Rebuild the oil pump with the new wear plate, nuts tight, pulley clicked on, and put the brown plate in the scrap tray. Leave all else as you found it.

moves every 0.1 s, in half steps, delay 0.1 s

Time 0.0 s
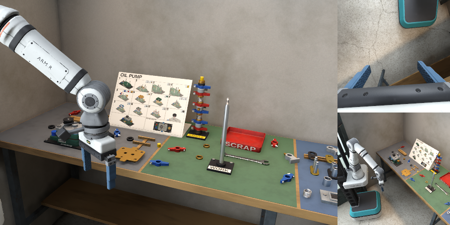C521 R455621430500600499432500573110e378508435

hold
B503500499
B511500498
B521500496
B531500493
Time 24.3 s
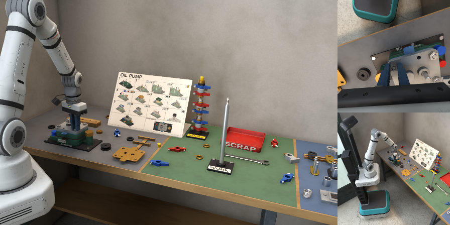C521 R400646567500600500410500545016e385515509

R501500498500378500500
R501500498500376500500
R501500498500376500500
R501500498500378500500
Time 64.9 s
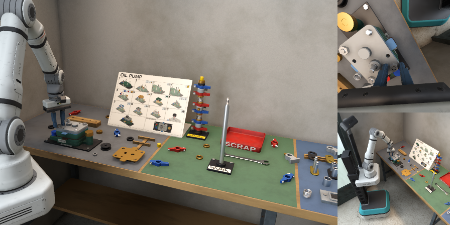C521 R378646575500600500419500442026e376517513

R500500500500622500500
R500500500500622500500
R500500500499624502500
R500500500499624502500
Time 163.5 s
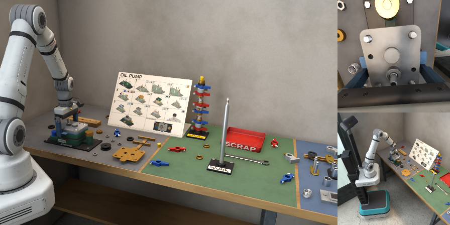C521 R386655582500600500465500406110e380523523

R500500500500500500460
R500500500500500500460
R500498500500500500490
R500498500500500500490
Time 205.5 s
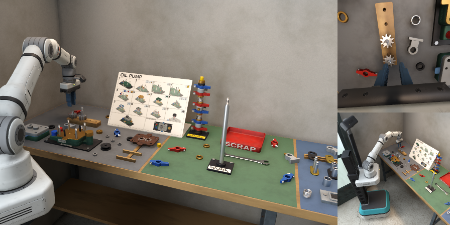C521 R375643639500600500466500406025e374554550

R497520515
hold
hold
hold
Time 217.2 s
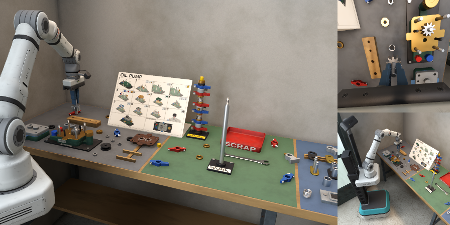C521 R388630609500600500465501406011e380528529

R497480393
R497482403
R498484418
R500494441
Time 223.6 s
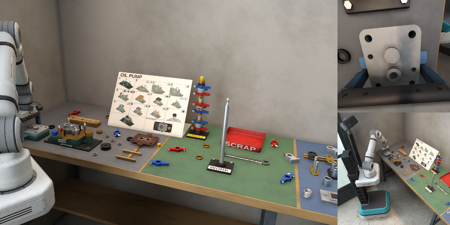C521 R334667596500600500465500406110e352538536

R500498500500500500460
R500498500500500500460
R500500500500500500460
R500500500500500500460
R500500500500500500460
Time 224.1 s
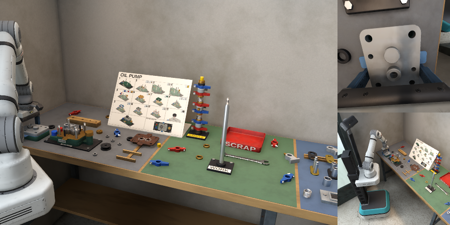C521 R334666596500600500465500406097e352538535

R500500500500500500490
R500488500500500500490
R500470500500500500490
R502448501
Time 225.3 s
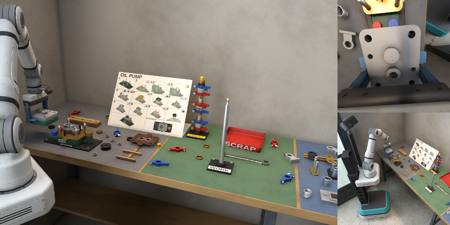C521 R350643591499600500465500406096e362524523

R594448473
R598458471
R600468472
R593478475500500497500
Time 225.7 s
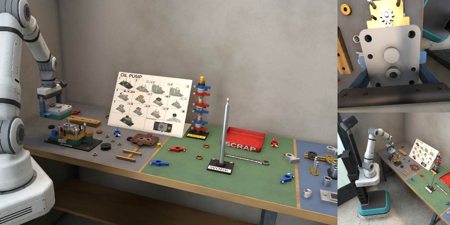C521 R370634586499600500465500406096e372517513

R578482479
R557494484
R536510491
R519516494
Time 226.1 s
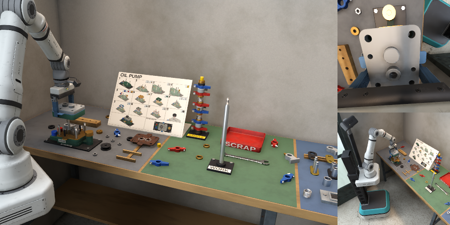C521 R384632582499600500465500406096e378514509

R507508497
hold
hold
hold
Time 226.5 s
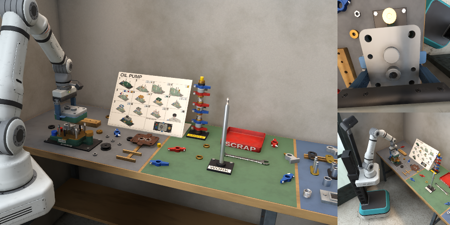C521 R386635581499600500465500406096e379515510

R500506500
R500518500500498497500
R500528500
R500526500500500497500
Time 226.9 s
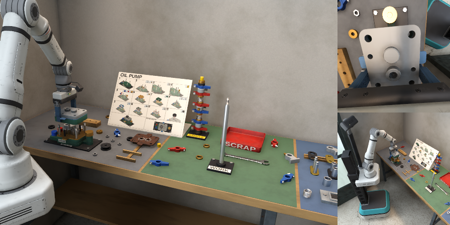C521 R386638582500600500466500406096e379516512

R501522498
R501516498
R501516498
R500516500
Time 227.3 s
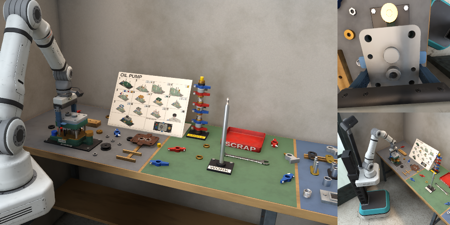C521 R386644582500600500465500406096e379518516

R500514500
R500514500
R500514500
R501516498
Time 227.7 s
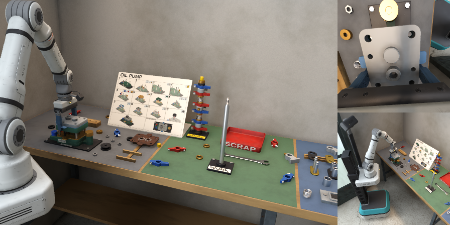C521 R386648582500600500466500406096e380520518

R501516498
R500518500
R500520500
R500518500
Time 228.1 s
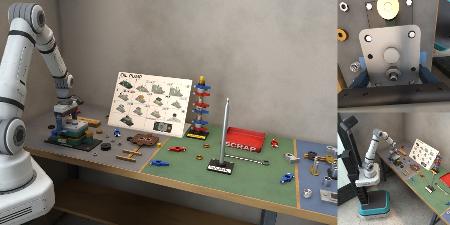C521 R386653582500600500466500406096e380522521

hold
hold
hold
R500504500500500500514
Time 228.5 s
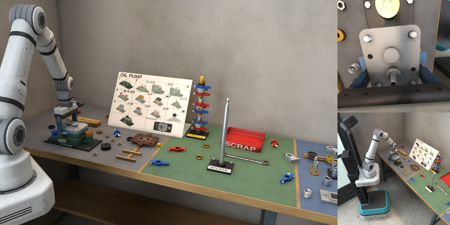C521 R386655582500600500466500406096e380523523

hold
hold
hold
R501498498
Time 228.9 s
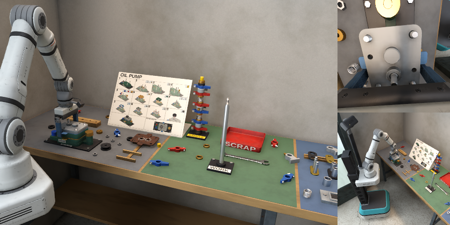C521 R386656582500600500466500406110e380524524

R501486498
R500470500
R498454499
R498446499
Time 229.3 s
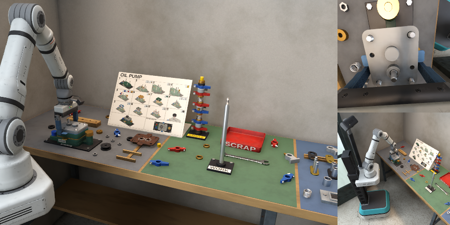C521 R386652582500600500466500406110e380522522

R500442500
R500442500
R501450498
R500460497
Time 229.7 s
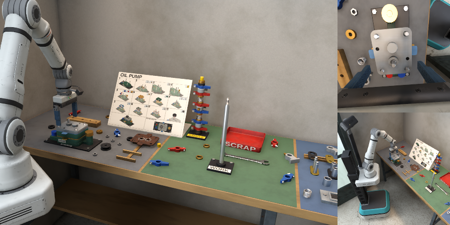C521 R386640582500600500466500406110e379518515

R500476500
hold
hold
hold
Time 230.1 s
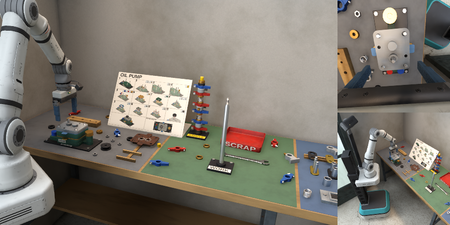C521 R386636582500600500466500406110e379516511

R514500505500520500460
R530498509500544500460
R553498515500572500460
R565498519500592500460
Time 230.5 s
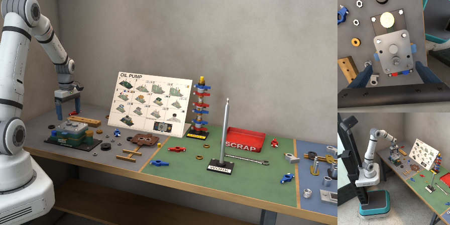C521 R390636583500600500447500415097e380516512

R574502523500604500460
R576510524500608500460
R579524523500610500460
R578536525500610500463
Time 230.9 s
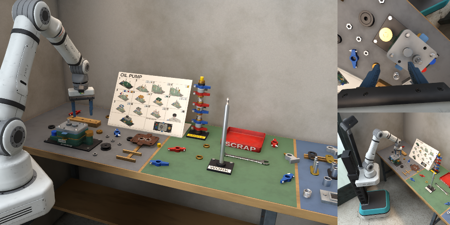C521 R405637587500600500404500473061e387519516

R578552525500610500500
R576564524500608500500
R573566522500600500500
R564562520501588498500
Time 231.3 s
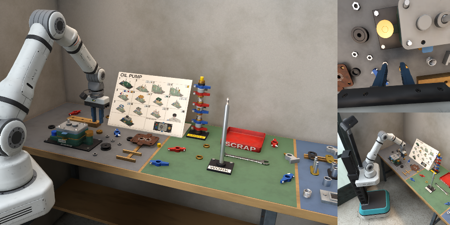C521 R421649592500600500413500548028e396527524

R544556514501562498500
R523550506500536500500
R509530501
R503510500501504498500
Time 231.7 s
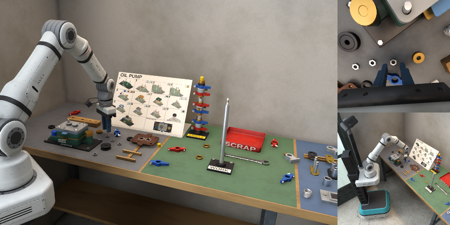C521 R429660595500600500438500578028e403536531

hold
hold
hold
hold
R502516501
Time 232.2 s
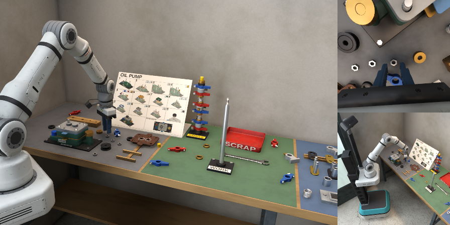C521 R429660595500600500438500579028e403537532

R502532501
R502538501
R500530500
R500516500
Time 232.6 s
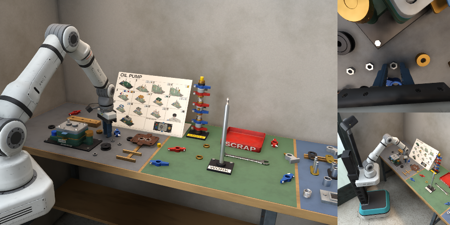C521 R430666595500600500438500578028e404539534

hold
hold
hold
R500500500499500502472
hold
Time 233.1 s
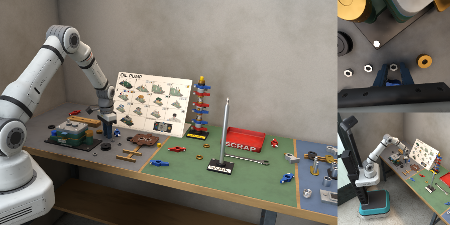C521 R430668595500600500438500578028e404541535

hold
hold
hold
hold
R500488500
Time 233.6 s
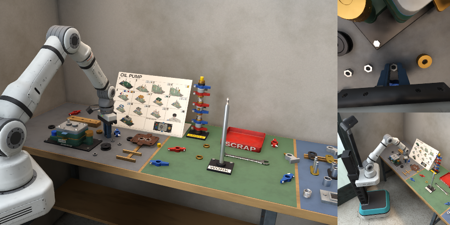C521 R430668595500600500438500578016e405541535

R498468499
R498450499500496500500
R497440498500490500500
R493446495500474500500
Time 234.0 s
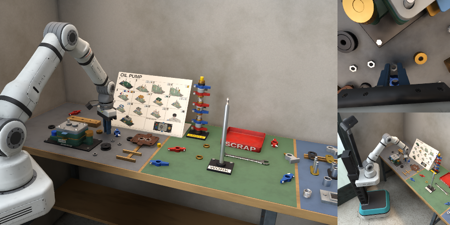C521 R430661595500600500437500577016e404538533

R487462494500450500500
R481474489500426500500
R476478488500408500500
R475474487500398500500
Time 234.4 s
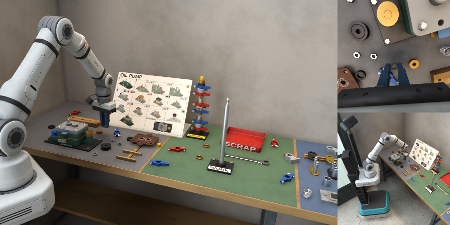C521 R427653593500600500411500546016e401532529

R472474488500394500500
R472474488500394500500
R473474486500394500500
R475474487501394498500
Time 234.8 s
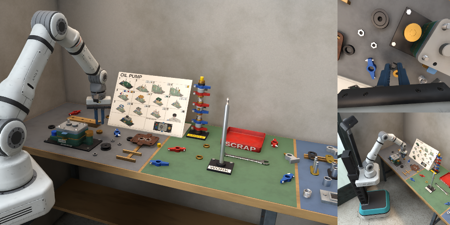C521 R421648591500600500404500473016e397528525

R472474488501394498500
R472474488500394500500
R473474486500394500500
R475474487500392500500
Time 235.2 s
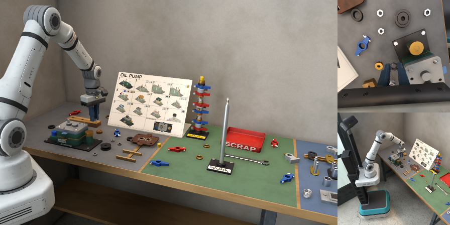C521 R416642588500600500448500414016e393524521

R472472488500392500500
R472474488500394500500
R475474487500394500500
R476476488502400501500
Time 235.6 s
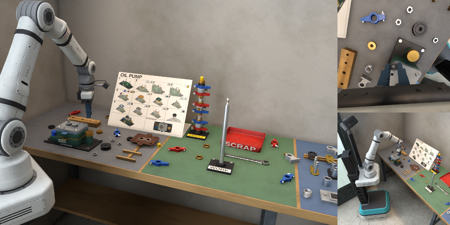C521 R410637586500600500522500402016e390520516

R478478490500412500500
R484490491500432500500
R489510495500454500500
R492520497500474500500
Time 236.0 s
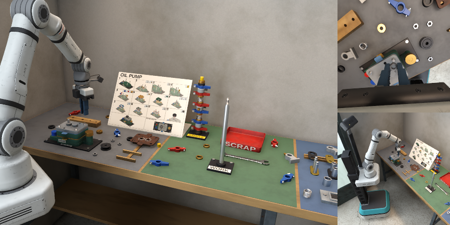C521 R406634584500600500571500430016e387517512

hold
hold
hold
hold
R500516500
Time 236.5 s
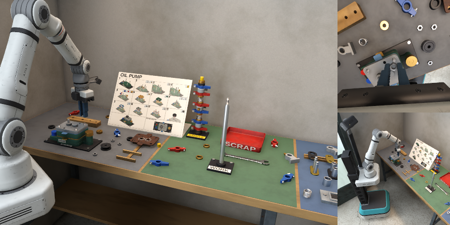C521 R405636583500600500576500435016e387518513

R500532497
R500538497
R501532498
R501526498
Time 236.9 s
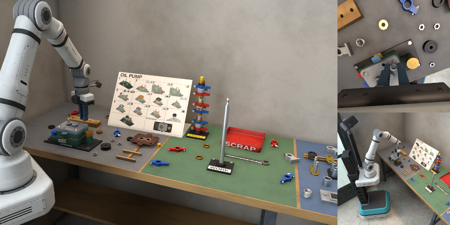C521 R405641583500600500576500435016e388519516

R500520500
hold
R500504500
R500502500
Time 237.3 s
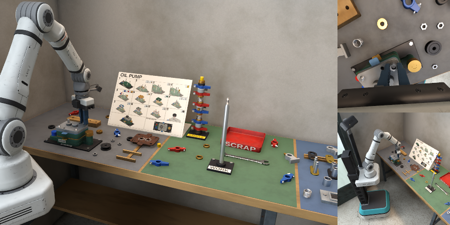C521 R405645583500600500576500435016e388521518

hold
R500502500500508500500
R500502500500548500500
R500502500500592500500
R500502500499616502500
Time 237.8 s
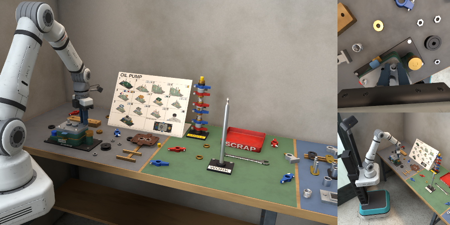C521 R405645583500600500561500420016e388521518

R500502500499622502500
R501502498500622500500
R501502498500622500500
R501502498499622502500
